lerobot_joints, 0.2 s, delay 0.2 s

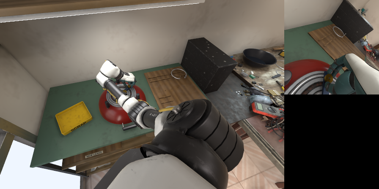R joints 32 14 67 -25 -108 98, 470 -448 130, 0 0 -100, -39 -92 0, 19, tips 15 30 124, 23 64 125, 6 63 125, -10 40 66, -21 39 59. Torso joints 455. Base. Head -51 51. Camera 40 -63 732, 40 -49 -78, -78 -63 0
{"j1.pos": 31.7, "j2.pos": 13.8, "j3.pos": 67.2, "j4.pos": -25.3, "j5.pos": -108.0, "j6.pos": 98.1, "grip.pos": 20, "thumb_x.pos": 14.7, "thumb_y.pos": 29.9, "thumb_z.pos": 124.1, "index_x.pos": 23.2, "index_y.pos": 64.2, "index_z.pos": 124.9, "middle_x.pos": 6.0, "middle_y.pos": 63.1, "middle_z.pos": 124.8, "ring_x.pos": -9.7, "ring_y.pos": 40.1, "ring_z.pos": 65.8, "little_x.pos": -21.3, "little_y.pos": 39.2, "little_z.pos": 59.3, "t1.pos": 455.0, "forward.pos": 0.0, "left.pos": 0.0, "turn_left.pos": 0.0, "pan.pos": -51.0, "tilt.pos": 50.9}

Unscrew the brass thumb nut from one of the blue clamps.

{"j1.pos": 26.9, "j2.pos": 14.6, "j3.pos": 74.5, "j4.pos": -24.8, "j5.pos": -103.0, "j6.pos": 87.1, "grip.pos": 1, "thumb_x.pos": 17.9, "thumb_y.pos": 56.4, "thumb_z.pos": 113.7, "index_x.pos": 21.8, "index_y.pos": 49.6, "index_z.pos": 120.3, "middle_x.pos": 5.4, "middle_y.pos": 50.4, "middle_z.pos": 119.7, "ring_x.pos": -9.7, "ring_y.pos": 40.4, "ring_z.pos": 60.7, "little_x.pos": -20.3, "little_y.pos": 39.2, "little_z.pos": 55.9, "t1.pos": 455.0, "forward.pos": 0.2, "left.pos": 0.1, "turn_left.pos": 0.0, "pan.pos": -51.0, "tilt.pos": 50.9}
